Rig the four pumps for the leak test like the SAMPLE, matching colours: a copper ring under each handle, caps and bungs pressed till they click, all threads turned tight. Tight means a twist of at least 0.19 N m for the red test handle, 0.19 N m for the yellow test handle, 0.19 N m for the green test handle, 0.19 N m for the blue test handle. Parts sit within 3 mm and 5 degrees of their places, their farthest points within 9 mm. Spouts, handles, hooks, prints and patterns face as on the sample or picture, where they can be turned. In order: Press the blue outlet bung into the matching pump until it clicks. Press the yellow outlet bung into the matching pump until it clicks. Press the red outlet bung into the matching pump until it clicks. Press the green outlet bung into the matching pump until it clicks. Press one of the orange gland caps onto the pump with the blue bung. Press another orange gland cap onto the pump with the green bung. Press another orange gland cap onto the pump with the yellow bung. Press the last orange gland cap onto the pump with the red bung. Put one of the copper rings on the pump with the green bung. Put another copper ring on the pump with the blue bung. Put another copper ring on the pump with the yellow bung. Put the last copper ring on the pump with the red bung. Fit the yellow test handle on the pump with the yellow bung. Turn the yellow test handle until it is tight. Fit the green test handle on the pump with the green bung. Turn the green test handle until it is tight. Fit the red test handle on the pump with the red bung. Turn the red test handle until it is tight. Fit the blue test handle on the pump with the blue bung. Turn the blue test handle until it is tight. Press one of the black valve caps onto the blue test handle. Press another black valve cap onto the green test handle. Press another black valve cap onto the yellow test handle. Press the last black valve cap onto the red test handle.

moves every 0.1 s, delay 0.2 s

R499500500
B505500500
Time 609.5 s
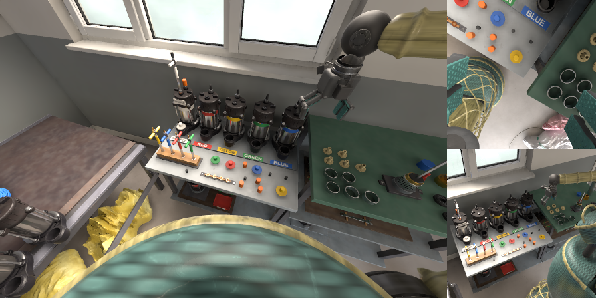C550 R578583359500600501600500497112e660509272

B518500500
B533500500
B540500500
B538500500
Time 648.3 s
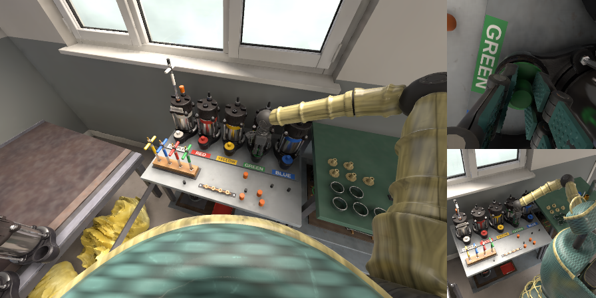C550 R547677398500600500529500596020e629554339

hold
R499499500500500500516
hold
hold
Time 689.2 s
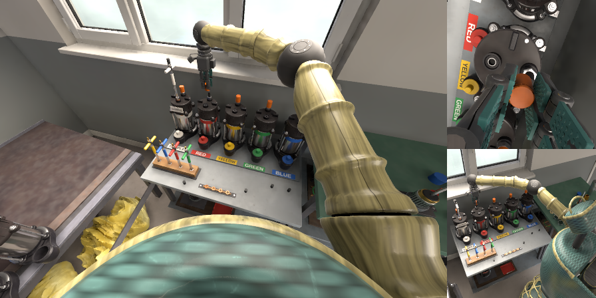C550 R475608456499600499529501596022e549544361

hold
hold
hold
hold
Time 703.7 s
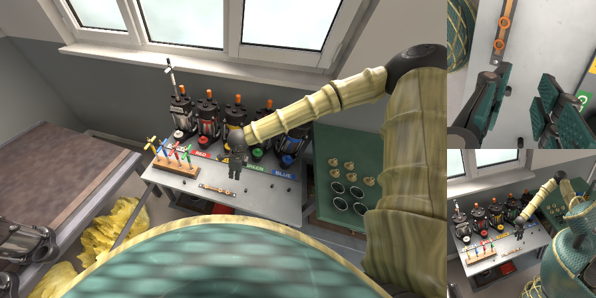C550 R510669352501600500529500596034e610544348

R493530489
R497519496
R499509499
hold
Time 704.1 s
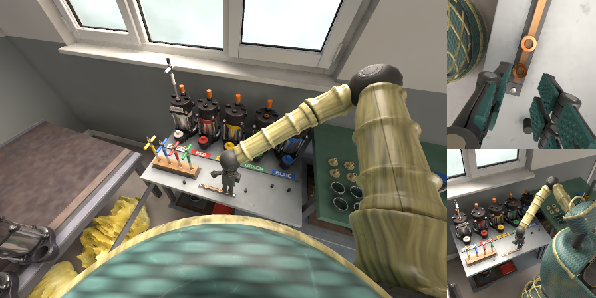C550 R504685343500600500529500596034e600556354

hold
hold
hold
hold
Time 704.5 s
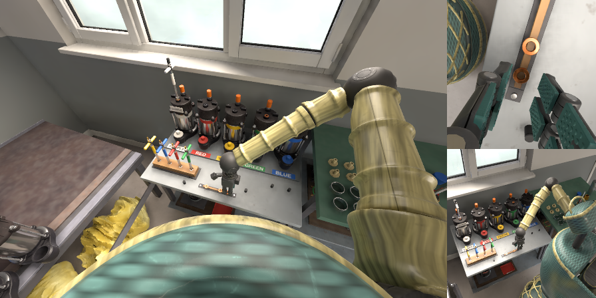C550 R504688343500600500529500596034e600558355

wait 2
R498507500
R496515500
R496518500
R498516500e495513503
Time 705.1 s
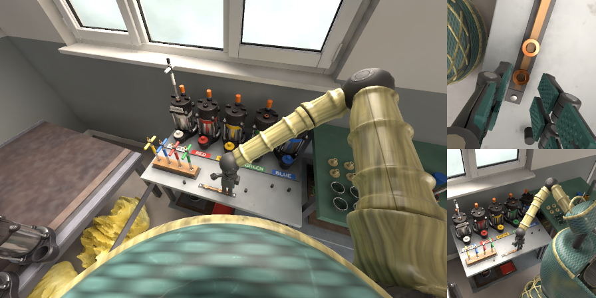C550 R503689343500600500529500596034e599559355

R500509499e499509501
R500503500e500504500
Re500501500
R500499500500500500480
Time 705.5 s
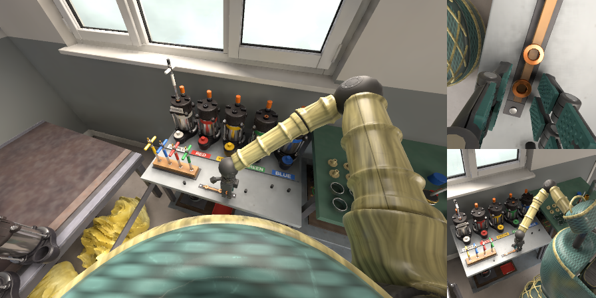C550 R502696343500600500529500596034e597565356

R500499500
hold
hold
hold
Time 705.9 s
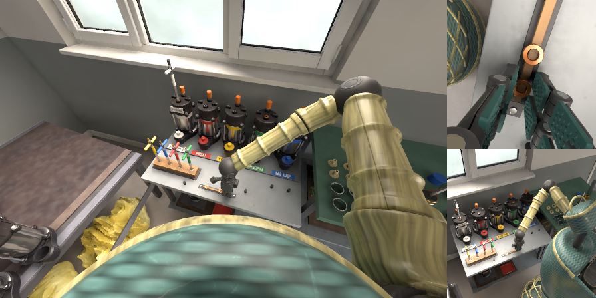C550 R503697343500600500529500596020e597565356

hold
R500492500
R500482500
R502470501e508478495
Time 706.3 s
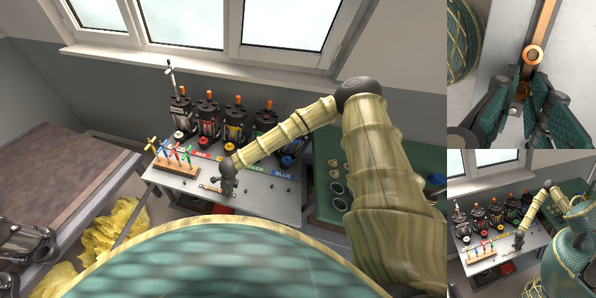C550 R502697343500600500529500596017e597565356

R506461503e515471491
R515454509e524464485
R523450513e533460479
R530451517e538462474
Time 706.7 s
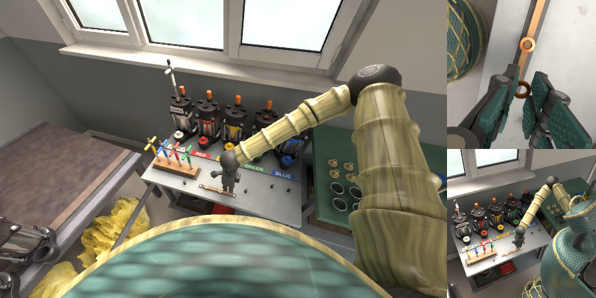C550 R505682344500600500529500596017e601556354

R536456520e540468470
R539460523e542474467
R542463523e542478465
R544465524e541482464
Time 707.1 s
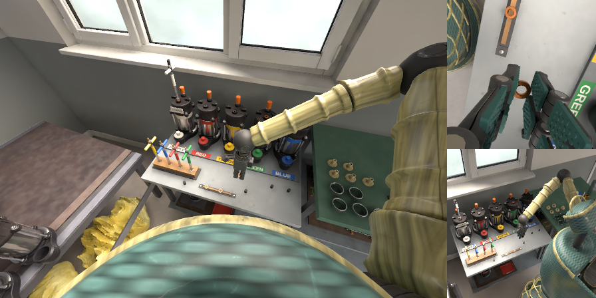C550 R518662352500600500529500596017e617540343

R544467525e538487464
R545469526e535491465
R546470527e532493466
R546472527e529495468
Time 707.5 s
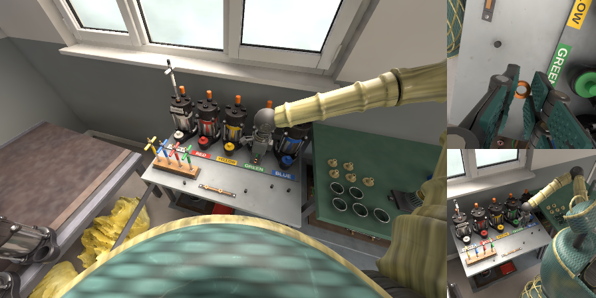C550 R535649361500600500529500596017e635532327

R546473527e525498470
R546474529e522499473
R547474531e519500476
R546476531e515500480
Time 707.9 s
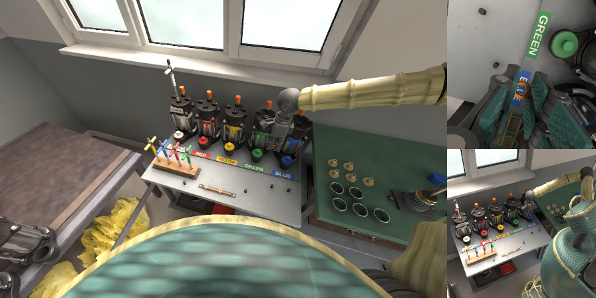C550 R558634374500600500529500596017e648530312

R546477533e511501485
R544481536e507502491
R542485538
R535492536
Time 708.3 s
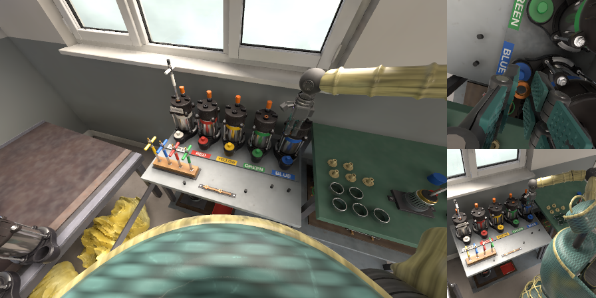C550 R578624388500600500529500596017e655531303

R527497533
R516503526
R508505518e496505509
R503504509
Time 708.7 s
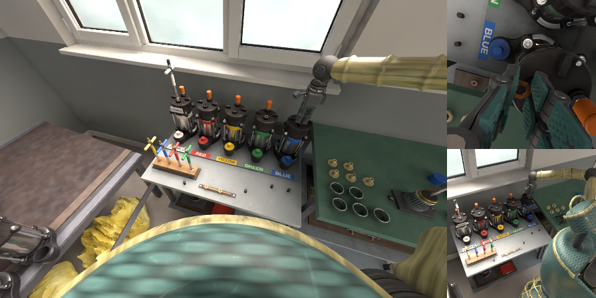C550 R591621401500600499529501596017e655532304

hold
hold
hold
hold
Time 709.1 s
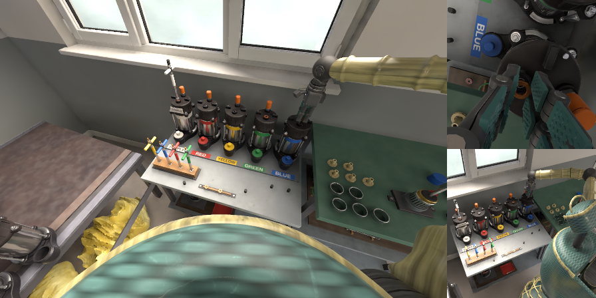C550 R594623406500600500529500596017e654533306

hold
R501504499
R502508499
R502510499
R501508499
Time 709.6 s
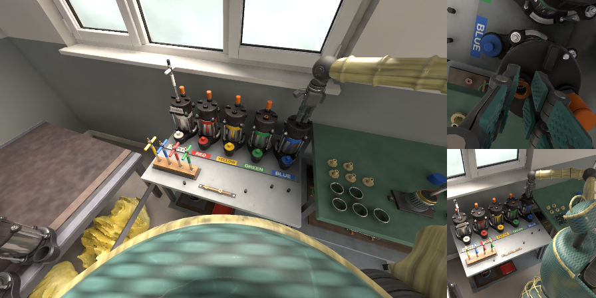C550 R594623406500600500529500596017e654533306

R500506499
R499505500
R499503500
hold
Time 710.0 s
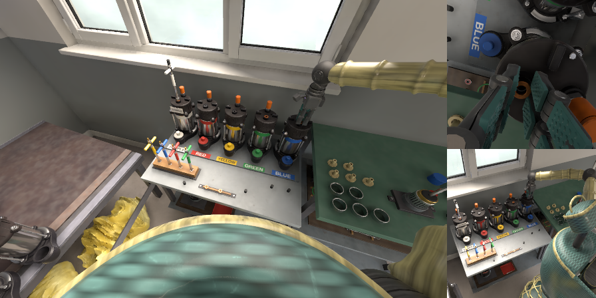C550 R595627405500600500529500596017e654535306

hold
R500500499500500500511
hold
hold
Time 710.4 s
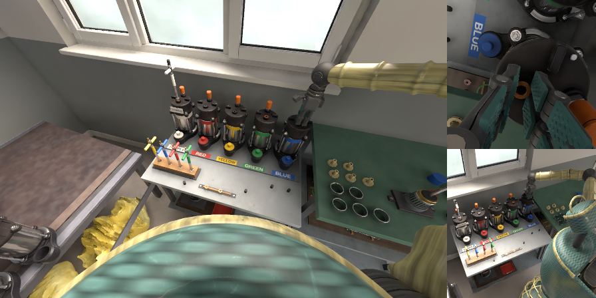C550 R595628406500600500529500596017e654535307

hold
hold
R499500500
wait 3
R499494498
R497488494500500500506
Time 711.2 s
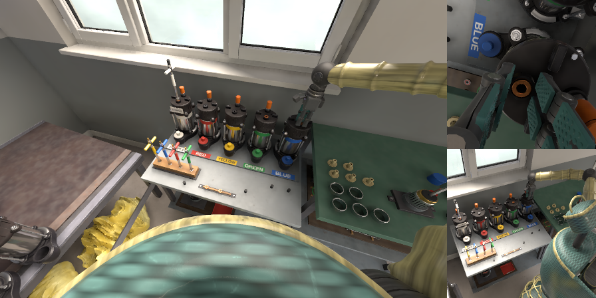C550 R595628405500600500529500596028e654535306

R491488484
R482493474e507499489
R471500468
R461508465
